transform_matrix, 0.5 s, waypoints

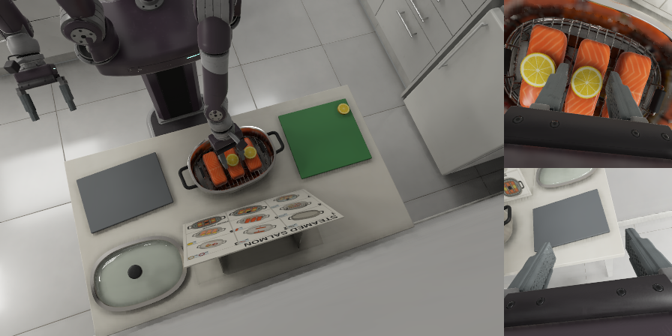R 211 -359 221, 80 0 -60, -4 -100 -5, 94. L 463 93 73, 41 9 -91, 18 -98 -1, 52. Base. Camera 818 -42 1128, -28 16 -95, 35 94 6
right matrix: 0.597 -0.038 0.802 0.211 -0.059 -0.998 -0.003 -0.359 0.800 -0.046 -0.598 0.221; gripper: 0.094
left matrix: 0.896 0.177 0.408 0.463 0.156 -0.984 0.086 0.093 0.417 -0.013 -0.909 0.073; gripper: 0.052
base: 0.000 0.000 0.000

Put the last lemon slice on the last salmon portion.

right matrix: 0.596 -0.038 0.802 0.211 -0.059 -0.998 -0.003 -0.359 0.800 -0.046 -0.598 0.221
left matrix: 0.895 0.177 0.410 0.460 0.156 -0.984 0.084 0.107 0.418 -0.011 -0.908 0.106
